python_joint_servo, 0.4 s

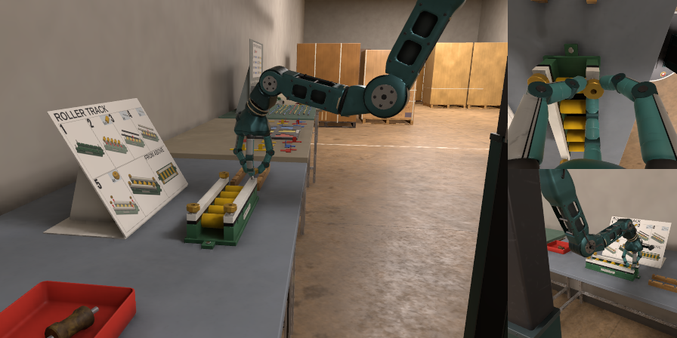R joints 21 16 88 -10 -65 -165, 504 -183 91, 0 0 -100, -82 58 0, 21, tips 0 -18 152, 17 10 152, -16 9 152. Torso joints 826. Base. Camera 442 895 349, 5 -97 -23, -100 -5 0
arm.servo_j([0.370, 0.284, 1.527, -0.173, -1.132, -2.879])
arm.gripper.move(0.021)
arm.move_thumb(0.000, -0.018, 0.152)
arm.move_index(0.017, 0.010, 0.152)
arm.move_middle(-0.016, 0.009, 0.152)
torso.move(0.826)
base.move(0.000, 0.000, 0.000)

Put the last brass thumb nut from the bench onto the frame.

arm.servo_j([0.371, 0.292, 1.499, -0.175, -1.111, -2.875])
arm.gripper.move(0.006)
arm.move_thumb(0.000, -0.004, 0.145)
arm.move_index(-0.001, 0.000, 0.142)
arm.move_middle(0.002, -0.002, 0.141)
